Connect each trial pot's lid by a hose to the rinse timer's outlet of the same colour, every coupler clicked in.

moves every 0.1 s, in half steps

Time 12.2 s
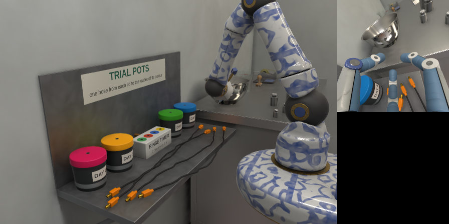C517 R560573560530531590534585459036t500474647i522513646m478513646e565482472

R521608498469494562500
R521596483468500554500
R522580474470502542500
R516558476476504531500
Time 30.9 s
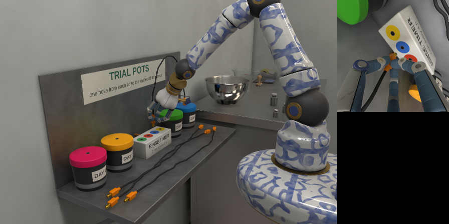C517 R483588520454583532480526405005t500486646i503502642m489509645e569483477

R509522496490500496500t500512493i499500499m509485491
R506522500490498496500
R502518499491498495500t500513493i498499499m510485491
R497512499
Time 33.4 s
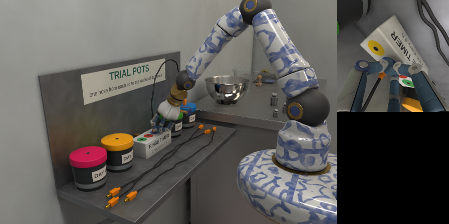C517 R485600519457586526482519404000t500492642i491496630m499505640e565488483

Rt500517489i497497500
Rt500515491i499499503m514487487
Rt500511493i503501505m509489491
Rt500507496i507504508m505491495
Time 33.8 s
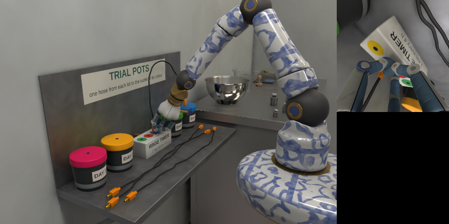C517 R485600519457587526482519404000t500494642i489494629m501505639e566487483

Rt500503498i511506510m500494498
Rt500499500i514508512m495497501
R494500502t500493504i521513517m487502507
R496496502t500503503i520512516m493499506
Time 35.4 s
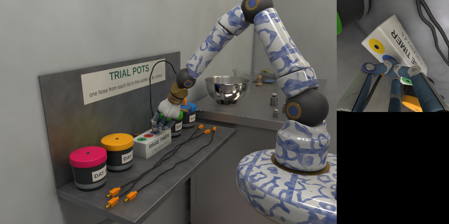C517 R486598519457587525482519404000t500497644i489499632m498509644e567486483

R517486484t500479503i533516515m480504503
R526482468t500486502i525512511m487504502
R531478453498504501500m494502501
R530478436490510502500t500497500
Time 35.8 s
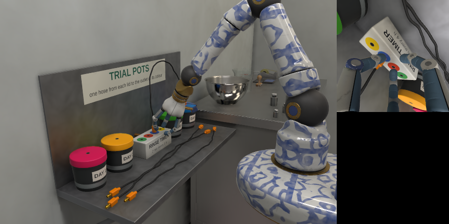C517 R491595513457586526481519404034t500475647i521513647m479513647e571482476

R525482423481518506500
R516488418469528508500i501500500
R505492412461536509500
R495498413456538509500
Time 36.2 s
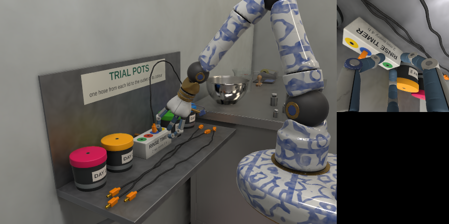C517 R494591496456588517463499407036t500474647i523513647m478513647e577478470

R489502414454536510500
R485504415454534508500
R481506415451534507500
R477506417450532505500
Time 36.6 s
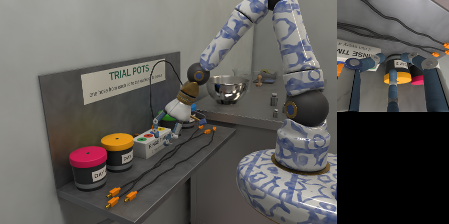C517 R492592477453588500442469425036t500474647i523513647m478513647e578478472

R475508417450532503500
R473508418449530501500
R469510418448530499500
R465512419448530499500
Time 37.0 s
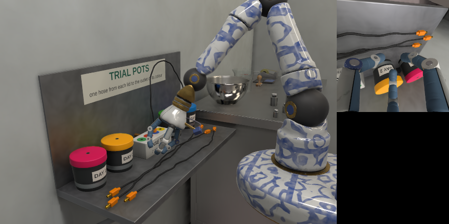C517 R487594460451585480428448455036t500474647i523513647m478513647e575483480

R466516421449530497500
R465520424448530495500
R462526427449528492500
R462534438451528490500
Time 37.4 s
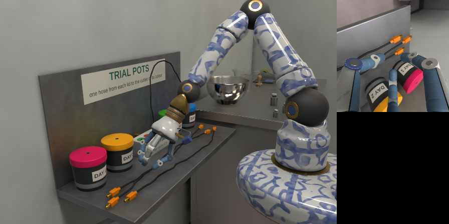C517 R479598443448577462420441491036t500474647i523513647m478513647e566493491

R465538451452530487500
R475540469451530485500
R481538486455528484500
R490528497464524486500
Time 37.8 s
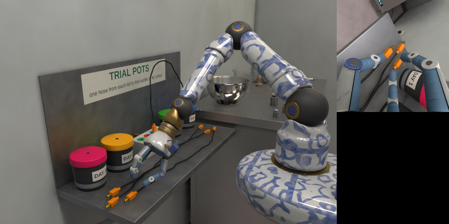C517 R474605436447568449416454527036t500474647i523513647m478513647e558510504

R496518500475518491500
R498508501487508494500
R498502501
R500498500500500500500
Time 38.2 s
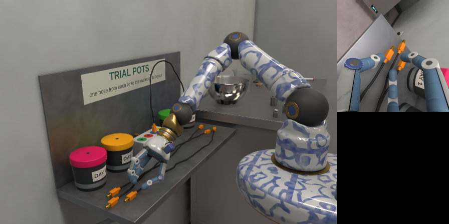C517 R473608436446564446416462538036t500474647i523513647m478513647e558517508

hold
R497500497t500501499i498499499m501499499
R486504486500498500500t500505499i493496498m506497498
R480508478500496500500t500501500i498499500m501499500
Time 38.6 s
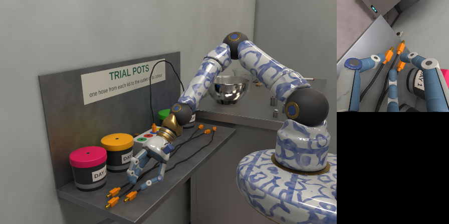C517 R472608434446564445416462538032t500476646i521512646m480512646e557517508

R483520479500494500500i501501501m499501501
R488528487500494500500i502502501m498501501
R496524495500496500500
R499516498501496502500t500503500i496498500m503498500
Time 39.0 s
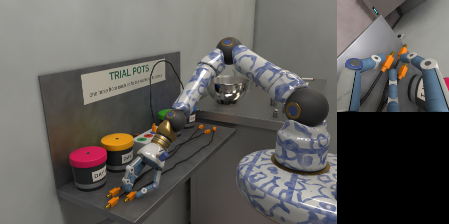C517 R469612431448564443414462535032t500475646i521512647m479512647e552521507

R501508502t500509500i491495500m508495500
R501506502t500511500i491494500m510494500
R500504500t500503499i495497498m505497498
Rt500509496i488493493m512493493
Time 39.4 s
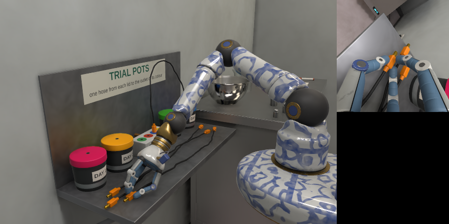C517 R469614431448564443414461534015t500484647i512507647m486509647e552523508

R500502500t500515493i482489489m519488489
Rt500517492i482490489m520487488
Ri487493492
hold
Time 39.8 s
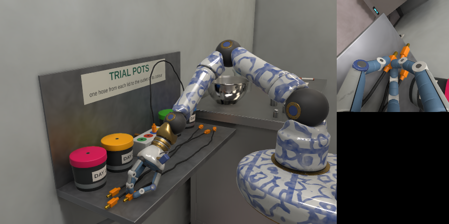C517 R469614431448564443414461534006t500486646i503502641m489509646e552523508

Ri490494493
R500496500
R500490500
R499474498507496501500t500514493i491495495m517486488
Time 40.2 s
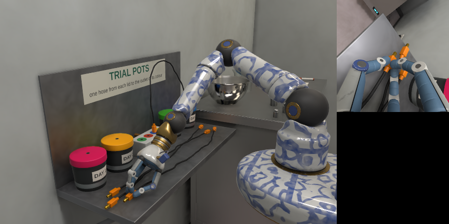C517 R469613432448564443414461534004t500486646i501501640m490510646e552523508

R499456498516490507500t500510495i498499499m511488492
R497440499528482510500i498499500
R494432502538474513500t500511495
R489430505545470514500
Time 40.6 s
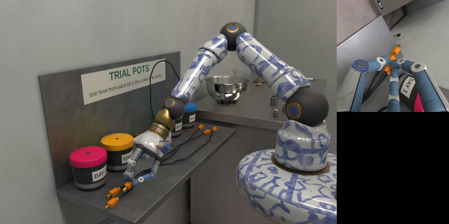C517 R469602432451570449414451515004t500485646i502501641m490510646e553506497

R487430505547470515500
R483430505548470513500
R479430506548470511500i497499498m511487492
R473432509549472508500t500513493i496498497m512486491
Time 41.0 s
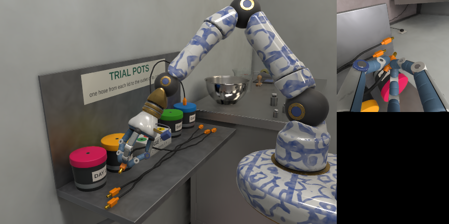C517 R466588433453580464420443478004t500485646i502501641m490509646e557488477

R468436513549472508500t500512494i497498498m511487492
R461442516550470506500t500514493i496497497m513486490
R455450522549470504500t500515492i494496496m515485489
R448460525548472502500t500516491i493496495m516484488
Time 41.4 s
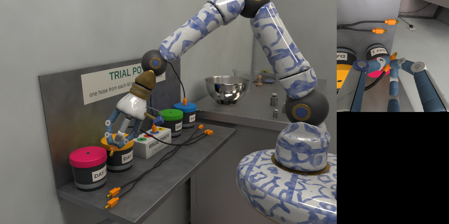C517 R458576437454587483432453444004t500485646i502501641m490509646e557482462

R442470528550472501500
R439484531550470501500
R440496533549468499500
R444508531549468498500
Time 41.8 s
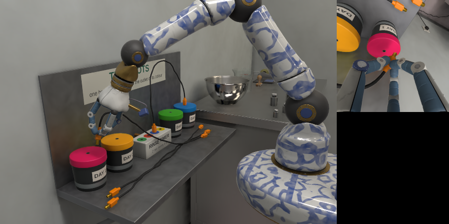C517 R446572444455589504447477418004t500485646i501501641m490509646e549486457

R449516529548468496500
R459520525545466495500
R467522520545464495500
R477520513539468495500t500516491i494496496m516483487
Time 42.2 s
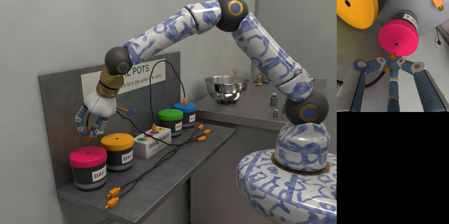C517 R437575450455586522469508405004t500485646i501501640m490509646e540492453

R488514507530476494500
R495508504517486495500t500514493i498499499m512485490
Rt500512494i500500501m510486492
hold
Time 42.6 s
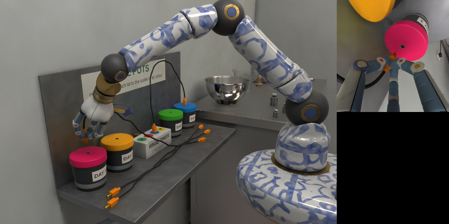C517 R435577451454584529481523404004t500485646i501501641m489509646e537494451

hold
hold
R505508496501500502500
R509514494
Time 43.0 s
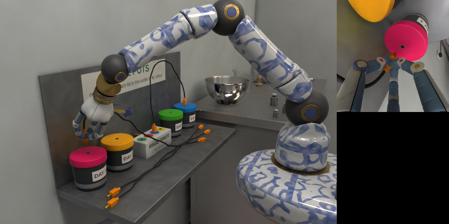C517 R435577451454584529481523405004t500485646i502501642m490509646e538494451

R511520491499500503500t500513493i498499499m510485492
R510522494t500514493i498499498m511485491
R507520497498500501500i498498498m511484491
R504516498t500514492
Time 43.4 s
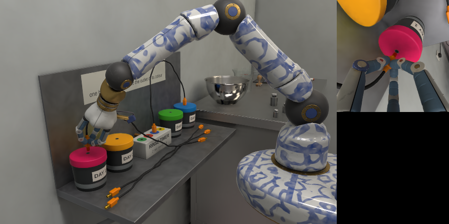C517 R437582449453583529480522404004t500485646i502501641m489509646e538493450

R499512498t500515492i497498498m512484490
R497510499
R496510500m512483490
R498512501
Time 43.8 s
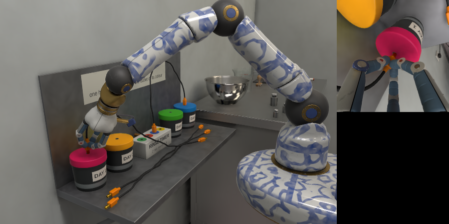C517 R437584449453583528481522404004t500485646i501500641m489509646e537494450

R500514500t500516491m513483489
R500514500i496498498
Rt499517490i495497496m515482487
R501506502i495497497
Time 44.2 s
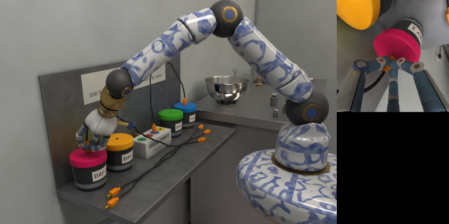C517 R437586449453583529480522404004t500485646i501500641m489508646e536495450

hold
hold
hold
R500502500t500510495i498499498m509491494
R500500500498500496500t500501500i499500500m501499500
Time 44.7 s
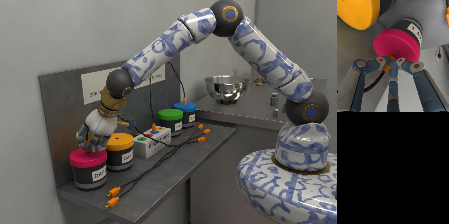C517 R437586449453583529481522404004t500485646i501500641m489509646e536495450

R498498501494500490500t500499500i501500500m499500500
R496496502491500482500t500499500i502501501m499500500
R496490502488500477500t500498499i503501500m498500499
R496482502488500477500t500498499i503502500m498501499
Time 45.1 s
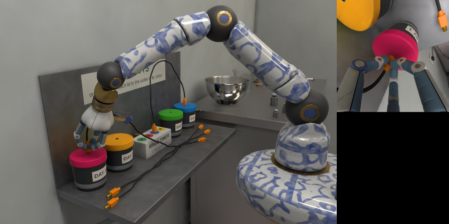C517 R437585449464591523483518403009t500482646i503501641m487510646e534498454

R497478503488498477500t500492500i512507503m492503500
R495478504489498479500i514509504
R490480506489500479500t500495501i513508505
R486486508489500479500t500503500i502502503m501498500
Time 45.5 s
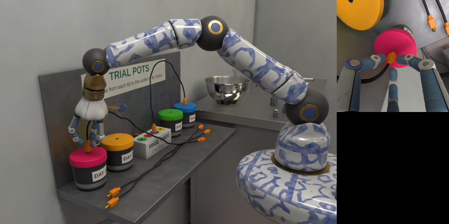C517 R436580450479597515486512402029t500475647i516509645m480512646e529504457

R485492510t500505500i499500502m503497500
R489498509497500497500t500505500i497498500
R495498504t500505500i496498500m503498500
R498500501500500500500t500505500i496498500m504498500
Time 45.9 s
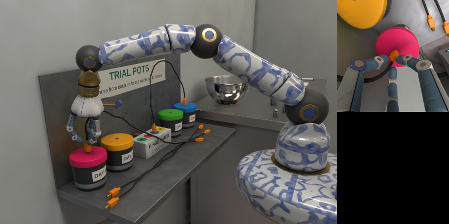C517 R434580451483598512487510401019t500482646i513508646m484509646e525510457

Rt500505500i496498500
Rt500505500i496497500m504498500
R500500500t500505500i496497500m504498500
Rt500505500i496497500m504498500
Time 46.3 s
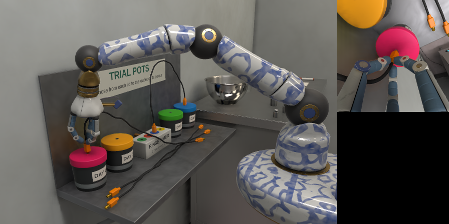C517 R434580451483598512487510401008t500487647i509505647m488507646e525510457

R500502500t500499500i499500500m504498500
Rm504498500
Rt500502499i498499499m501500500
Rt500515493i484490490m514491490
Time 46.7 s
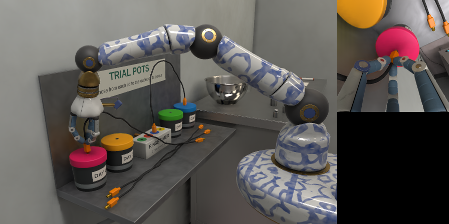C517 R434580451483598512487510401006t500487647i508505647m490506647e525510457

Rt500524487i473485479m525485480
Rt500524485i472483476m526484478
Rt500526483i469481472m529483474
R498502501t500529480i466479466m532480469
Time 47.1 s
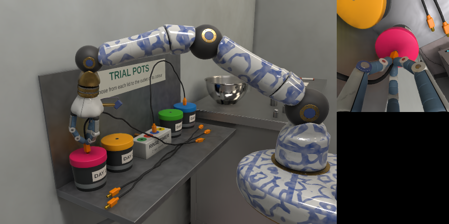C517 R434580451483598512487510401003t500490646i507505646m492506646e525510457

R503508501t500530478i464478463m533479466
R503516501i465478464m533479467
R501524502
R499528503
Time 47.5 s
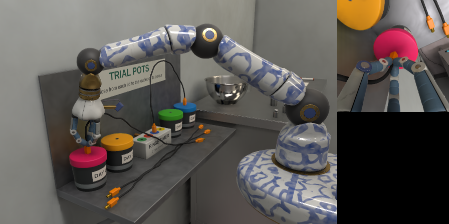C517 R435582451482598512487510401002t500490646i506505646m494507645e525510458

R499524503
hold
R496526502
R496524502
R496516502
R496508502
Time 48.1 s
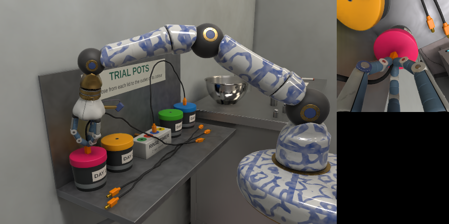C517 R435582451482598512487510401002t500490646i506505646m494508645e525510458

R496500502
R498496501
hold
R499496503
